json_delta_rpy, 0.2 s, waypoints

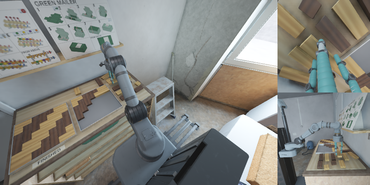R 681 -121 70, 0 0 -100, -100 3 0, 63. Base. Camera 2 120 659, 52 -41 -75, -62 -79 0

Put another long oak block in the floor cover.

{"arm": {"position": {"x": -16.1, "y": 41.0, "z": 14.5}, "rotation": {"roll": 0.0, "pitch": 0.1, "yaw": 0.3}, "grip": 0.42}, "base": {"forward": 0.0, "left": -0.2, "turn_left": 0.0}}
